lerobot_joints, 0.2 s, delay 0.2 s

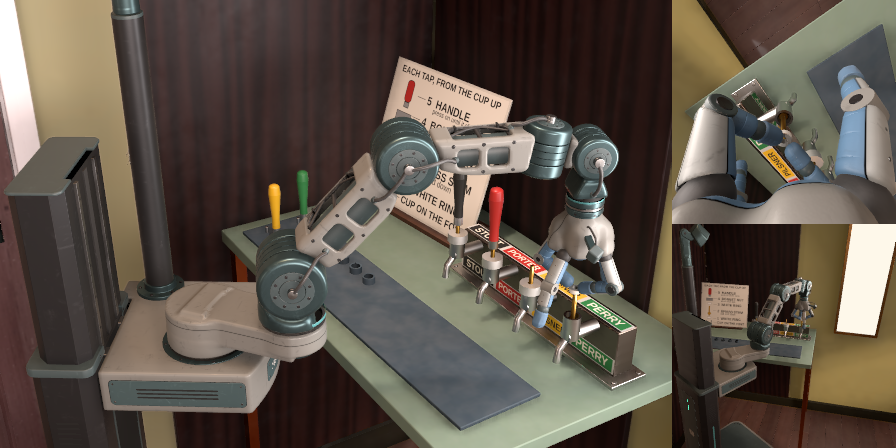R joints 19 -27 35 64 0 81 -128, 681 11 162, 0 0 -100, -73 69 0, 11, tips 0 -15 127, 98 0 156, 0 15 127, -97 0 156. Torso joints 567. Base. Camera 382 -1356 1011, -6 88 -46, 100 6 -2
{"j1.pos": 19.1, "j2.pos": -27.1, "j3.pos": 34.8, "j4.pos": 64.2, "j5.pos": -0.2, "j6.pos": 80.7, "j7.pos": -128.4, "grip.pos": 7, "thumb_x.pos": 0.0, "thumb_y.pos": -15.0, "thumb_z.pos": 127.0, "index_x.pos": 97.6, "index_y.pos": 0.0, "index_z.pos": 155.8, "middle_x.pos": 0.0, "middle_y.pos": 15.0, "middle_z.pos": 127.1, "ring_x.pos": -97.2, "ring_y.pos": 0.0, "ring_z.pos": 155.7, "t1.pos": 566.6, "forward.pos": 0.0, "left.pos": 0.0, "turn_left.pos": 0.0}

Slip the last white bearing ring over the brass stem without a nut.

{"j1.pos": 19.5, "j2.pos": -27.6, "j3.pos": 35.2, "j4.pos": 65.4, "j5.pos": -0.2, "j6.pos": 79.2, "j7.pos": -128.3, "grip.pos": 0, "thumb_x.pos": 0.0, "thumb_y.pos": -13.1, "thumb_z.pos": 125.6, "index_x.pos": 99.1, "index_y.pos": 0.0, "index_z.pos": 154.8, "middle_x.pos": 0.0, "middle_y.pos": 12.0, "middle_z.pos": 124.1, "ring_x.pos": -98.1, "ring_y.pos": 0.0, "ring_z.pos": 155.7, "t1.pos": 566.6, "forward.pos": 0.0, "left.pos": 0.0, "turn_left.pos": 0.0}
